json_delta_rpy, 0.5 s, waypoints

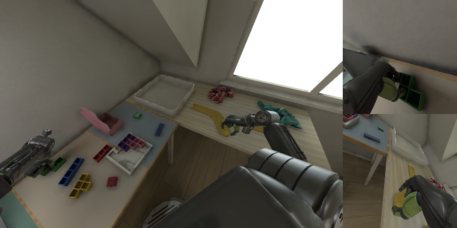R 282 -523 866, 0 -1 -100, 99 12 0, 29, tips 14 16 124, 15 77 125, 7 43 74, -10 40 66, -22 39 60. L 596 433 782, -1 0 -100, -6 -100 0, 10, tips 15 -29 124, 15 -64 125, 6 -43 74, -10 -40 66, -22 -39 60. Base. Camera 93 -40 1421, 61 -33 -72, -48 -88 0

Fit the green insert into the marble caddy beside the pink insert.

{"right": {"position": {"x": -0.1, "y": 0.1, "z": 0.1}, "grip": 0.31, "thumb": {"thumb_x": 0.0, "thumb_y": -0.2, "thumb_z": 0.0}, "index": {"index_x": 0.0, "index_y": -0.4, "index_z": 0.0}, "middle": {"middle_x": 0.0, "middle_y": 0.0, "middle_z": 0.1}, "ring": {"ring_x": 0.0, "ring_y": 0.0, "ring_z": 0.1}, "little": {"little_x": 0.2, "little_y": 0.0, "little_z": -0.3}}, "left": {"position": {"x": 0.3, "y": 0.1, "z": 0.0}, "grip": 0.02, "thumb": {"thumb_x": 0.0, "thumb_y": -6.2, "thumb_z": 0.0}, "index": {"index_x": 0.1, "index_y": 6.3, "index_z": 0.1}, "middle": {"middle_x": -0.2, "middle_y": 0.1, "middle_z": -0.4}, "little": {"little_x": 0.2, "little_y": 0.0, "little_z": 0.1}}, "base": {"forward": -0.1, "left": -0.1, "turn_left": 0.0}}
